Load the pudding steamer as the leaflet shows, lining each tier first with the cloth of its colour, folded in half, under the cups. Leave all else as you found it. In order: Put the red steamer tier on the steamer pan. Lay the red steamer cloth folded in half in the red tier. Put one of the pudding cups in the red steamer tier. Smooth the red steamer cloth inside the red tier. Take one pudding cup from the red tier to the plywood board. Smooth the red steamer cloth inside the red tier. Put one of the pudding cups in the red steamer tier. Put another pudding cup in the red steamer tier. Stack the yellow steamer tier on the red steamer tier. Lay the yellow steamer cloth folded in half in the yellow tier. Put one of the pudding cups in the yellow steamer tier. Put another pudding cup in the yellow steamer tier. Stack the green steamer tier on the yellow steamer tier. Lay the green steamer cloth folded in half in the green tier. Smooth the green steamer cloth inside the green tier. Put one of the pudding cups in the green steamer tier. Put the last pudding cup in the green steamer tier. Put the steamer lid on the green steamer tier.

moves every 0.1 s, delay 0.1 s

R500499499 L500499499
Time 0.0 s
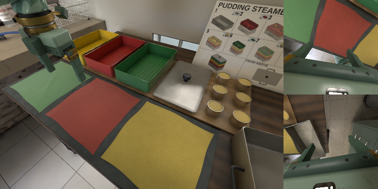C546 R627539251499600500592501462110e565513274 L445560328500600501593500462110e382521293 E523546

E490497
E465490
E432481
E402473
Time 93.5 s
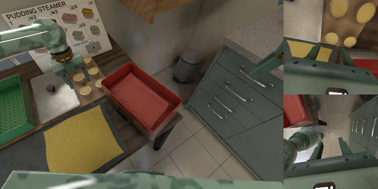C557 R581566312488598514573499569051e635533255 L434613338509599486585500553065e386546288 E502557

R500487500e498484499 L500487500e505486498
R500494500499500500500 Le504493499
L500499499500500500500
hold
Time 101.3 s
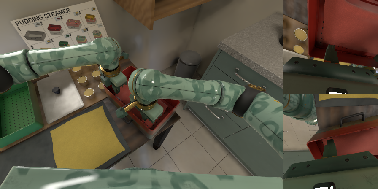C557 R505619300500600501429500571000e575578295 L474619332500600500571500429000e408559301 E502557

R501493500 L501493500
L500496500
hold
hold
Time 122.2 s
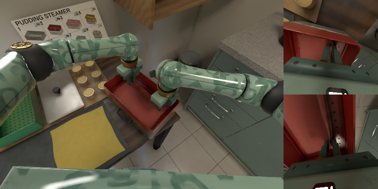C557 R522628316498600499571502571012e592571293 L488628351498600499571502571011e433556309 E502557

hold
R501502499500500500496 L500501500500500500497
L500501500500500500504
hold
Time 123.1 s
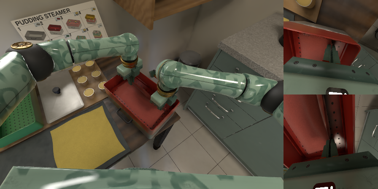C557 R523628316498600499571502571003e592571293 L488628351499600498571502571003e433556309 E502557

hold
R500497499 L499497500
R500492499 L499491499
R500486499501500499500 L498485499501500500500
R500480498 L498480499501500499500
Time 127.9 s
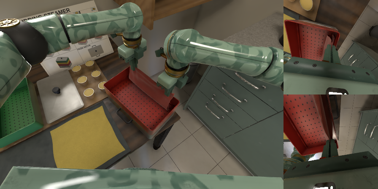C557 R528607321500600500571500571003e595556297 L493608355500600500571500571003e436545311 E502557

R502503501 L503506502
R502503501501500500500 L502505502501500500500
R501502501 L501503501
R501501500 L501502500
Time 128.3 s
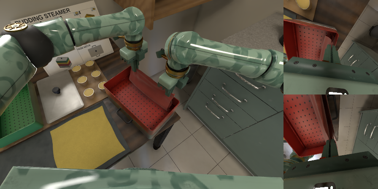C557 R529609321500600501571499571003e596557296 L494611356500600500571500571003e438547311 E502557

L500501500
R500500500
hold
hold
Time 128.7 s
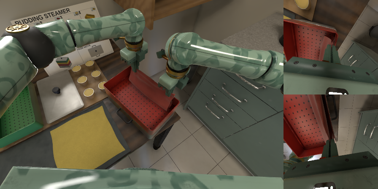C557 R529609322500600501571499571003e596558296 L494611357500600500571500571003e438547311 E502557

hold
R499500498 L499499498
R497500496 L497500497
R495499494 L495500495
R494499494 L494500494500500499500
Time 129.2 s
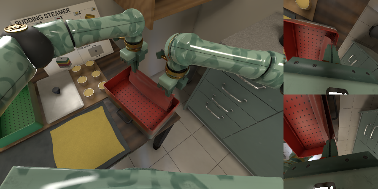C557 R528610321500600501571499571003e596558296 L494611356500600500571500571003e437547311 E502557

R494499493501500499500 L494499494
R494499493 L494499493501500499500
R494499493 L495499493
R494499493500500499500 L494500494
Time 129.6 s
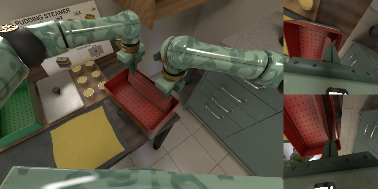C557 R526609318501600502571498571003e594557297 L491611354501600501571498571003e432547311 E502557

R494499493 L494500494
R493500493501500499500 L494499494
R493500493 L494499494501500499500
R494500493 L494500494
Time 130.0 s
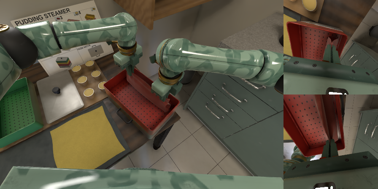C557 R523609315502600502571497571003e592557299 L489611351502600502571498571003e428547310 E502557

R495502494501500499500e495504501 L495502494501500499500
R495504495502500498500 L496504495502500498500
R495504495502500498500 L496505495502500498500
R496504495502500498500 L496504495502500498500
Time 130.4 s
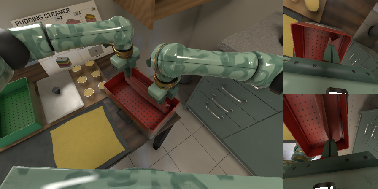C557 R520610313504600504571494571003e589558299 L486613349504600504571494570003e423547309 E502557

R496505495502500498500 L496504496502500498500
R496504496502500498500 L497504497501500498500
R498503497 L497503497501500499500
R499502497501500499500 L499502497501500499500
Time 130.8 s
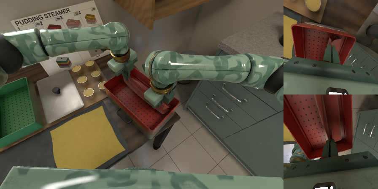C557 R518613311507600507570490570003e586558300 L485615347507600506570491570003e419549308 E502557

R499501498
hold
L499499500
hold
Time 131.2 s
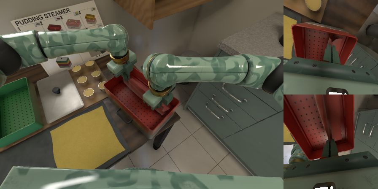C557 R518613311508599508570489570003e585558301 L485615347508599507570490570003e418550307 E502557

hold
R500499499 L499499499
R499499498 L499499498501500500500
R498499497501500499500 L498499497501500499500
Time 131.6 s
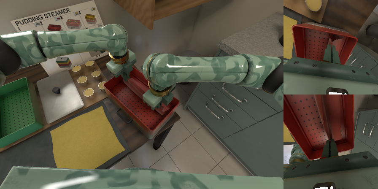C557 R518613311508599508570489570003e585558301 L484615346508599507570489570003e417550307 E502557

R497499497 L497499496501500499500
R497499497501500499500 L496499496501500499500
R498499497501500499500 L497499497501500499500
R498499497501500499500 L498499498501499499500
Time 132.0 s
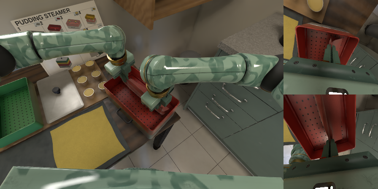C557 R517613309509599509570487570003e584557301 L483615345509599509570487570003e415550306 E502557

R499499498501500499500 L499499498
hold
hold
hold
R499501499 L499501499501500499500
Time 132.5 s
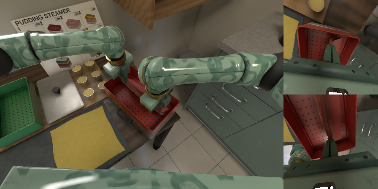C557 R516613309510599510570486570003e583557302 L482615345510599510570486570003e413550306 E502557

R498503498501500499500 L498502498
R497505496502500498500 L497504497502500498500
R497507496503500497500 L497506496503500497500
R496507496503500497500 L497506496503500497500
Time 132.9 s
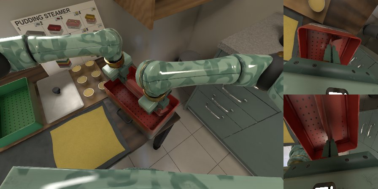C557 R515615308512599512570483569003e581557302 L481616344512599512569483570003e411551305 E502557

R496507496503500498500 L497506496503500498500
R497507496502500498500 L497506496502500498500
R497508496502500498500 L497506497502500498500
R497508496502500498500 L498506497502500497500
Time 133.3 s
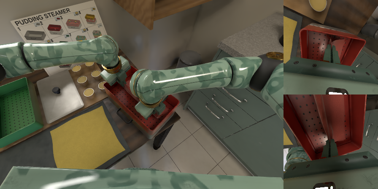C557 R514618307516598516569478569003e577558303 L480619342515598516569478569003e407553302 E502557

R497508496502499498500 L498506497502500498500
R497508496502500498500 L497506497502500498500
R497508497502500498500e492507499 L498506497502500498500
R497507497502500498500e493507499 L498506497502500498500
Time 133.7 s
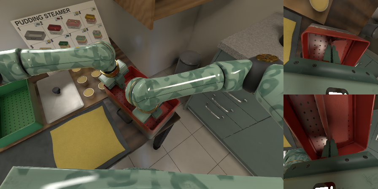C557 R512622305519596519568474568003e574560303 L479622341519597518568474569003e404556300 E502557

R498506497502500499500 L498505498502500498500
R498505497501500499500 L499503499
R499503498501500499500 L500503499
L500502499501500500500
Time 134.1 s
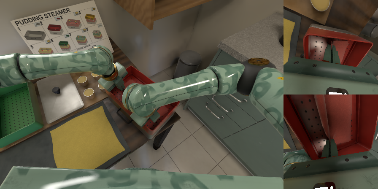C557 R511625304520596521568471568003e571562303 L478624341521596520567471568003e403558298 E502557

L500500499
R500500499
hold
hold
hold
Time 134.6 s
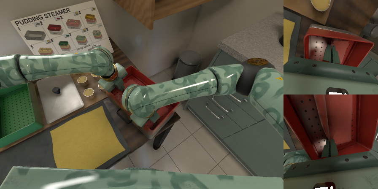C557 R511625304521596521568470567003e570563303 L478625341520596521567471568003e402558298 E502557

R500499500500500500511 L500499500500500500510
hold
hold
L500500499
hold
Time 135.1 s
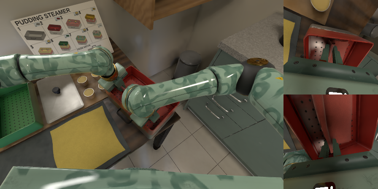C557 R511625304521596521568470568014e570562303 L478625341520596521567471568013e402558298 E502557

hold
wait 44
R499500498499500501500 L498500498499500501500
R496501495496500504500 L495500495496500503500
R494501494495500505500 L493500493495500505500
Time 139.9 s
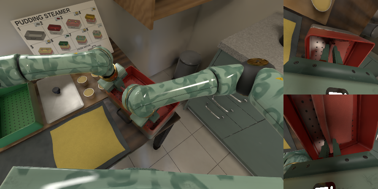C557 R511625303519596520568472568014e571563303 L478625340519596519568473568013e402558298 E502557

R494501494495500506500 L493501492494500506500
R494500493494500506500 L492501491494500507500
R494498493493500507500 L492499492493500507500
R494497494493500506500 L493497493493500506500
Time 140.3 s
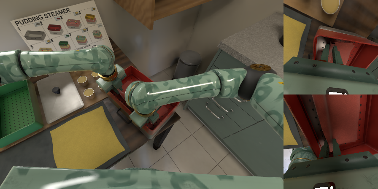C557 R508625301511599511570485570014e573566301 L474625336510599511570485570013e404556300 E502557

R495495495494500506500 L494496494494500506500
R497494497496500505500 L496494495496500505500
R499493498497500503500 L498492497497500503500
R499492498498500502500 L499491498498500502500
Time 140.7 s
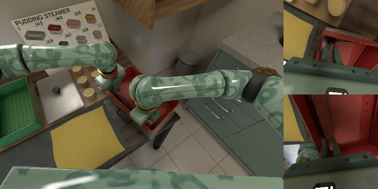C557 R506623299503600503571496571014e577567300 L472623334503600503570496571013e406553302 E502557

R499491499498500502500 L499491499498500502500
R500489500499500501503 L499488500498501502503
R501484500 L501483500
R502476501500500500508e502485505 L501475500500500500507
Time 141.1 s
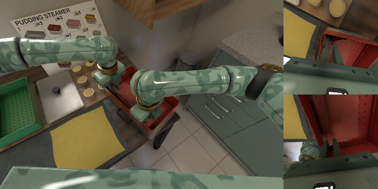C557 R506619299500600501571499571017e578565300 L472618334500600500571500571016e407549303 E502557

R503466502 L501467501
R509466503500500500504 L498468502500500500505
R518472503500500501500 L494477502499501500500
R528480505501501501503 L490487502498503499505
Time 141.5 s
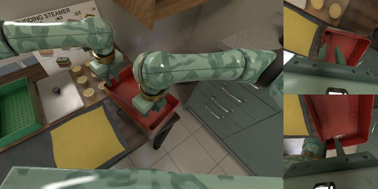C557 R509605300500600501571499571027e580555303 L471606335501600500571499570028e406542304 E502557

R535485507501501501500e537493488 L486494503498503498500
R538488507501500502503 L484498503498503498504
R538489506502500502500 L484500502498503499500
R539489506502501501503 L484499502498503499505
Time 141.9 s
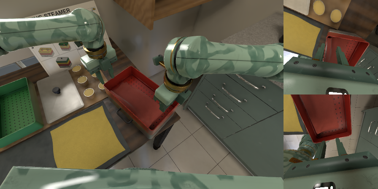C557 R525599303496600503571500570033e596551298 L465603336503600497574500567037e402540301 E502557

R539488507502501501500 L484499502498503499500
R538488507501501501503 L484499502498503498504
R538488507501500501500e531497473 L484499503498504498500
R538488507502500501500 L484499503498504499504
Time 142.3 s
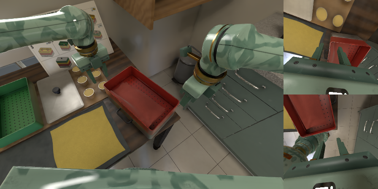C557 R542593306494600506572500570039e613548287 L458603338505600494577500563046e397541298 E502557

R539489507502501502500 L484499502498503499500
R539489507502501502505 L484498502498503499505
R538489506 L484498502498503498500
R538488507502501501503 L483498503498503498504
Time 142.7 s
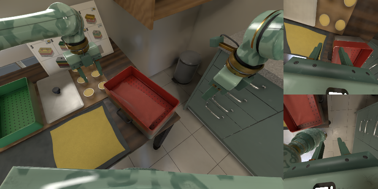C557 R559588309491599509572500569044e626546273 L451603339507599490581500559055e393541296 E502557

R538488507502501502500 L483499503498503499500
R537489506 L485499502498503499504
R533490506502500501500 L487499502498503499500
R527492505502500501503 L489499502498502499500
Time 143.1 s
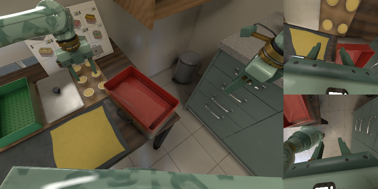C557 R576583312489599512573500569047e633543260 L443602340509599487583500555063e390542293 E502557

R520494503 L491499501499501499500
R512496502500501500500 L494499500
R505498501 L498500500500501500500
R501499500 L500500500
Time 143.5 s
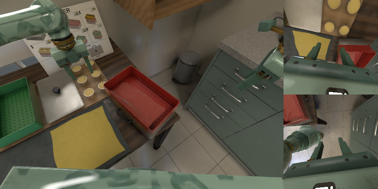C557 R583581314488598513573500568050e636541253 L440602341510598486584500554063e389542292 E502557

hold
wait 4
R499500499
hold
hold
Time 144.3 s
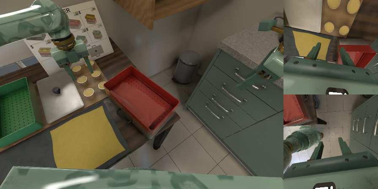C557 R583581314488598513573500568050e636541253 L440602341509598485585500553063e389542292 E502557

hold
L508500499501499501495
L518501498502497502484
L528501497503496502500
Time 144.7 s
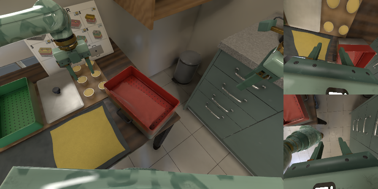C557 R583581314488598513573500568050e636541253 L443602340508599487584500554047e390542293 E502557

L535502497504496502488
L538502497504495503500
L539502497504495503489
L539502496504495503500
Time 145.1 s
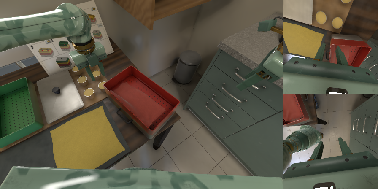C557 R583581314488598513573500568050e636541253 L458603339505600492580501560024e397541298 E502557

L537503496504495503488
L535505497504496502500
L530509497503496502500
L522518497502497501500
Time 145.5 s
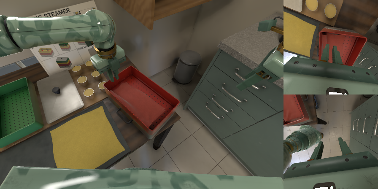C557 R583581314488598513573500568050e636541253 L475606338501600498576500565012e408541305 E502557

L514526498502499500500
L507530498
L503529498
L501523499e503518498
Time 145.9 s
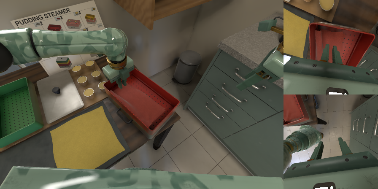C557 R583581314488598513573500568050e636541253 L480617337500600500574500567012e415546307 E502557

L501516499e502514498
L501510499
L500506499
L500505500
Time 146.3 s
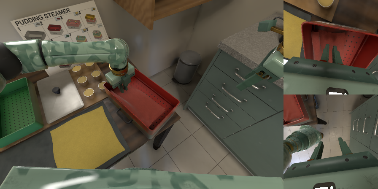C557 R583581314488598513573500568050e636541253 L481624337500600500574500567012e416552306 E502557

L500506500
L500506499
L499505499
L499504500
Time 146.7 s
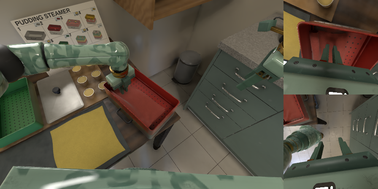C557 R583581314488598513573500568050e636541253 L481627337500600500574500567012e417554306 E502557

L500503500
L502501501
L502500502
L503499503
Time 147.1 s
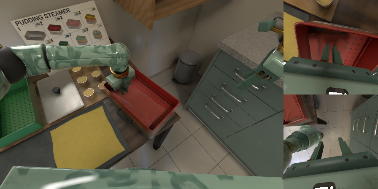C557 R583581314488598513573500568050e636541253 L481628337500600500574500567012e417555306 E502557

L504499504
L505499504
L505500504
L505500505
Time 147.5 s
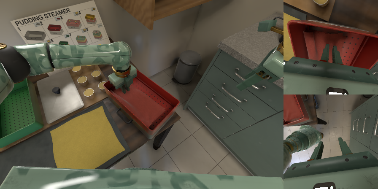C557 R583581314488598513573500568050e636541253 L483628339500600500574500567012e419555306 E502557

L504500505
L504499504
L505499504
L505500504
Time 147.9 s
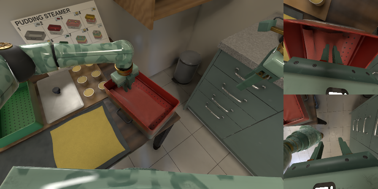C557 R583581314488598513573500568050e636541253 L485628341500600500574500567012e422555307 E502557

L504500503
L503499502
L501499502
L500500501
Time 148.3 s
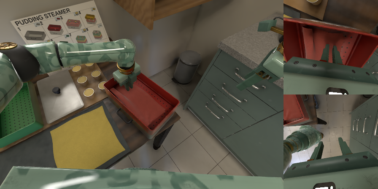C557 R583581314488598513573500568050e636541253 L486628343500600500574500567012e424556308 E502557

L500500500
hold
hold
L499494500
L497490501500500501500
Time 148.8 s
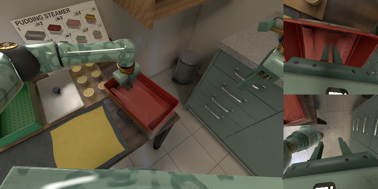C557 R583581314488598513573500568050e636541253 L486628343500600500574500567012e425556308 E502557

L493492502499500502500
L489496503498499502500
L487498503
L487499503498500502500
